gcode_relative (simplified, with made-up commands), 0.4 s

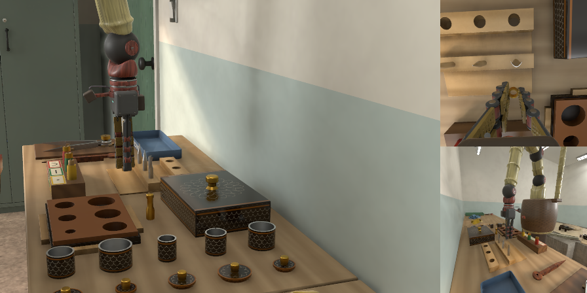R 463 241 70, 0 0 -100, 8 -100 0, 17. Camera 345 -1112 449, 25 94 -25, 97 -25 1

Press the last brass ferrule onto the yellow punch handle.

G91 G1 X-80.3 Y-13.0 Z36.7 A-1.1 B13.4 C0.0 S0.0
